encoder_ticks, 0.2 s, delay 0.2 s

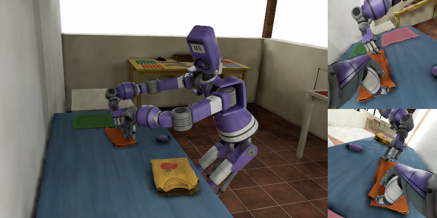R joints 101 34 -70 47 113 -88 -78, 574 -211 835, -19 3 -98, 1 100 3, 35, tips 15 22 124, 21 72 125, 4 72 125, -13 72 122. L joints 108 27 -88 77 108 -54 -28, 541 -12 844, -21 -7 -98, -30 95 0, 30, tips 15 -24 124, 21 -69 126, 4 -70 125, -13 -70 122. Torso joints 372. Base. Camera 820 1525 1560, -27 -91 -32, -96 27 5
3199,2440,1251,2583,3329,1048,1160,35,15,22,124,21,72,125,4,72,125,-13,72,122,3274,2354,1042,2927,3277,1432,1725,30,15,-24,124,21,-69,126,4,-70,125,-13,-70,122,372,0,0,2048

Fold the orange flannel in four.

3196,2469,1249,2626,3333,1070,1174,35,15,22,124,21,72,125,4,71,125,-13,72,122,3280,2373,1035,2958,3258,1445,1746,30,15,-23,125,21,-69,126,4,-69,125,-12,-70,122,372,0,0,2048
